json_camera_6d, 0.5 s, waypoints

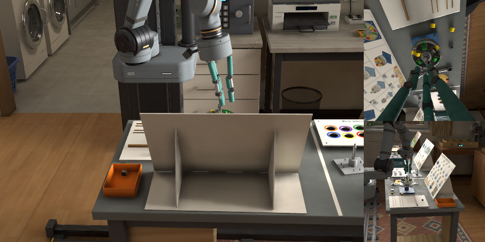R 134 -69 1547, 22 92 34, -40 -23 89, 24. Base. Camera 1593, -4 -89 -45
{"arm": {"position": [0.134, -0.069, 1.547], "rotation": [-0.889, 0.329, -0.318, -0.403, -0.232, 0.885], "gripper": 0.024}, "base": [0.000, 0.000, 0.000]}

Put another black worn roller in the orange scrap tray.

{"arm": {"position": [0.153, -0.041, 1.567], "rotation": [-0.839, 0.487, -0.241, -0.389, -0.230, 0.892], "gripper": 0.024}, "base": [0.000, 0.000, 0.000]}
